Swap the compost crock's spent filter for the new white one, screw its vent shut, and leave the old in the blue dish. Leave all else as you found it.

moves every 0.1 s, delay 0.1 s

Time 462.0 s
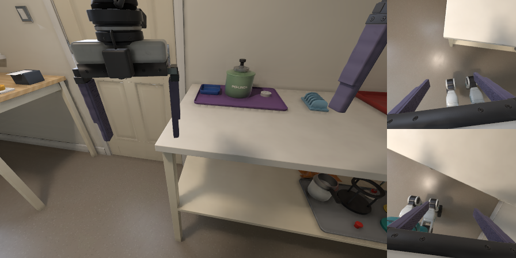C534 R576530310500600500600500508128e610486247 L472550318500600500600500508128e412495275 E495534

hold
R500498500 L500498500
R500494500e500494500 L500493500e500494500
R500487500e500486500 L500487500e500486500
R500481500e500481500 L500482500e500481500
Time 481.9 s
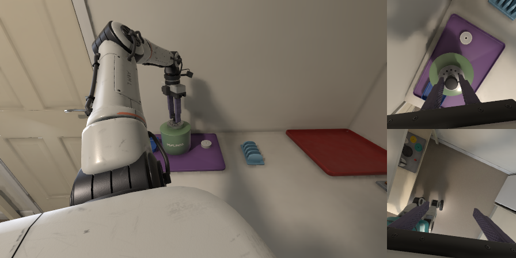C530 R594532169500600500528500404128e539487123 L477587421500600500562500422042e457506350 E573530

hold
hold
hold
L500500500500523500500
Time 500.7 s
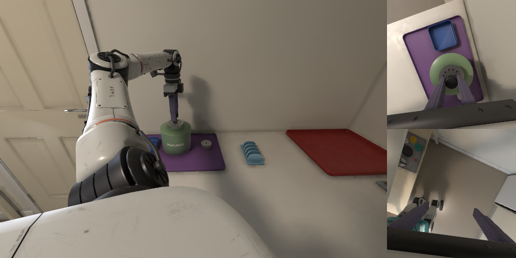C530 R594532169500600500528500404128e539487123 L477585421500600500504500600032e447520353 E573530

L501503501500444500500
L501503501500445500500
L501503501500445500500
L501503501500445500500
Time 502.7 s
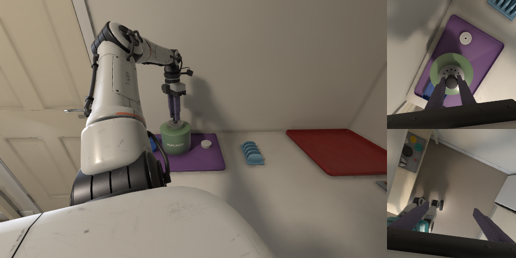C530 R594532169500600500528500404128e539487123 L477585421500600500562500422032e457506350 E573530

hold
hold
hold
hold
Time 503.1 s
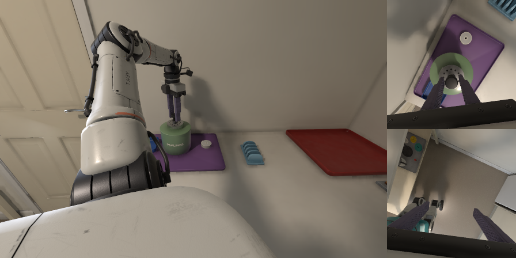C530 R594532169500600500528500404128e539487123 L477586421500600500563500422042e457506350 E573530

hold
L500499500500524500500
L500498500500547500500
L501499500500555500500e490510502
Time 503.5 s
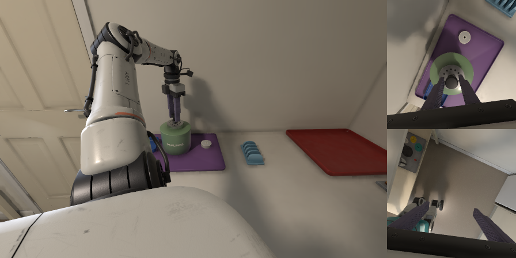C530 R594532169500600500528500404128e539487123 L477586421500600500542500409042e455508350 E573530

L500499500500555500500
L500499500500555500500
L500498500500555500500
L500499500500555500500
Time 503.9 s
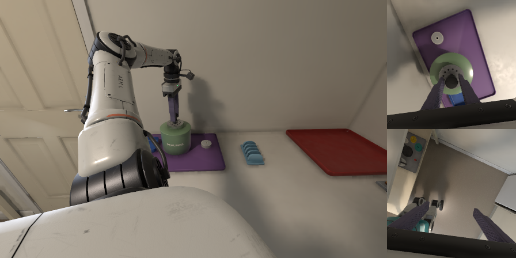C530 R594532169500600500528500404128e539487123 L477585421500600500471500404042e452511351 E573530

L500500500500555500500
L500500501500555500500
L500500500500555500500
L500501500500556500500
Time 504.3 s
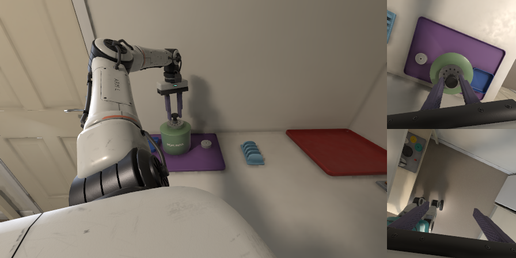C530 R594532169500600500528500404128e539487123 L477585421500600500409500458042e450514352 E573530

L500500500500556500500
L500500500500555500500
L500500500500555500500
L500501500500555500500
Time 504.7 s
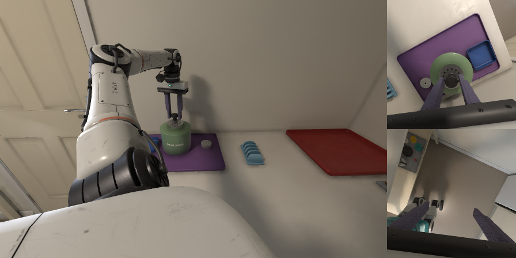C530 R594532169500600500528500404128e539487123 L477585421500600500408500539042e449517352 E573530

L500500500500555500500
L500500500500555500500
L500500500500555500500
L500500500500556500500
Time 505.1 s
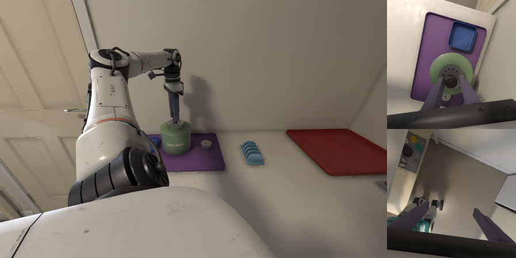C530 R594532169500600500528500404128e539487123 L477585421500600500467500595042e447519352 E573530

L500500500500552500500
L500501500500532500500
hold
L500500500
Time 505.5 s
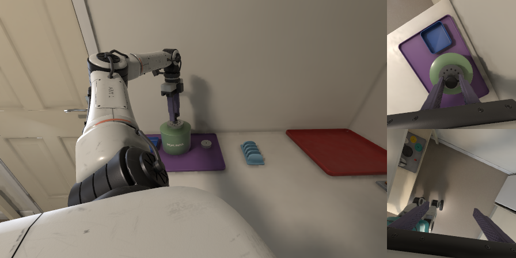C530 R594532169500600500528500404128e539487123 L477585421500600500536500593042e447521353 E573530

L500499500500500500482
hold
L500500500
hold
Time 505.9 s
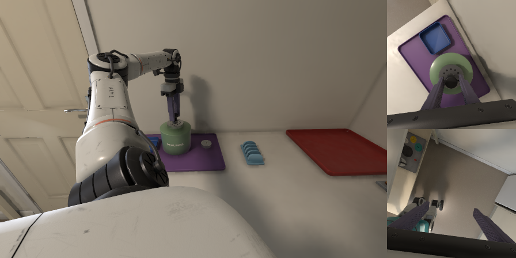C530 R594532169500600500528500404128e539487123 L477585421500600500537500593041e447521353 E573530

hold
hold
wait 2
L500501500500477500500e500502501
L500502500500453500500
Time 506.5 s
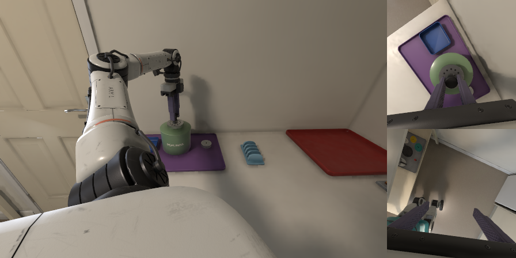C530 R594532169500600500528500404128e539487123 L477585421500600500533500594032e447521353 E573530

L500502500500445500500
L500503500500445500500
L500503500500444500500
L500503500500444500500
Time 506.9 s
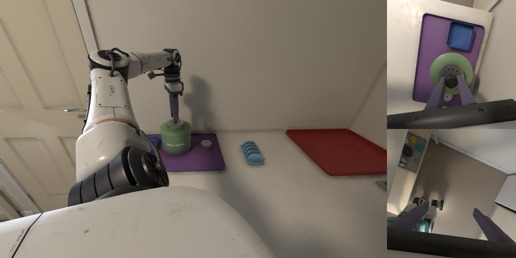C530 R594532169500600500528500404128e539487123 L477585422500600500453500588032e447519353 E573530

L500503500500444500500
L500503500500444500500
L500503500500445500500
L500503500500445500500
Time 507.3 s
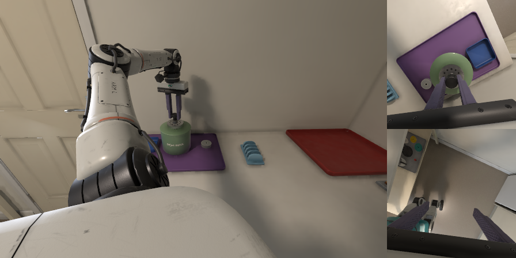C530 R594532169500600500528500404128e539487123 L477585422500600500403500524032e448516352 E573530

L500503500500444500500e502497500
L500503500500444500500
L500503500500444500500
L500503500500444500500
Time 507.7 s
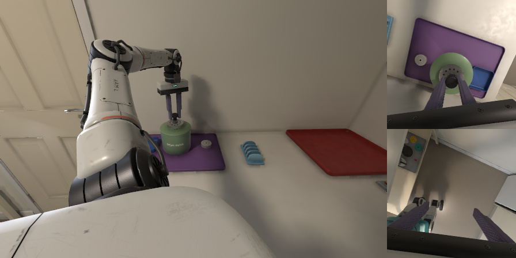C530 R594532169500600500528500404128e539487123 L477585422500600500417500444032e450514352 E573530

L500503500500445500500
L500503500500445500500
L500503500500444500500
L500503500500444500500
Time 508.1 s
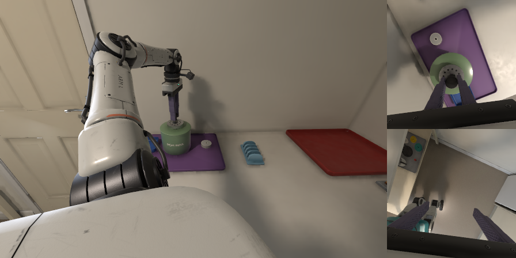C530 R594532169500600500528500404128e539487123 L477585422500600500485500401032e453511351 E573530

L500503500500444500500
L500503500500448500500
L500503500500468500500
L500503500500488500500
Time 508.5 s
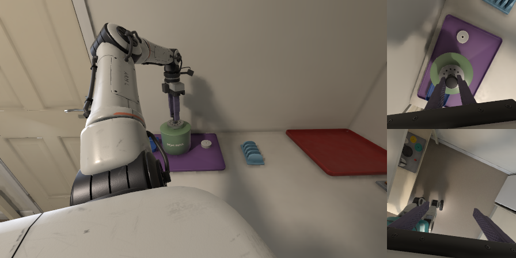C530 R594532169500600500528500404128e539487123 L477585422500600500559500419032e456507350 E573530

hold
hold
L500501500500498500500
L500499500500495500500
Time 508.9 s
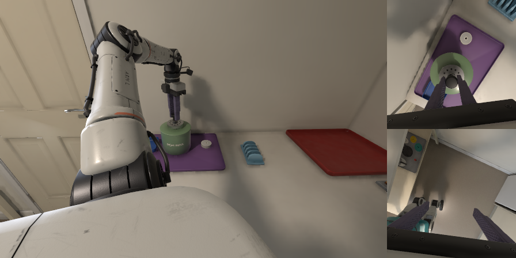C530 R594532169500600500528500404128e539487123 L477585422500600500564500423032e456506350 E573530

L500496500500493500500
L500495500500494500500
L500496500500496500500
hold
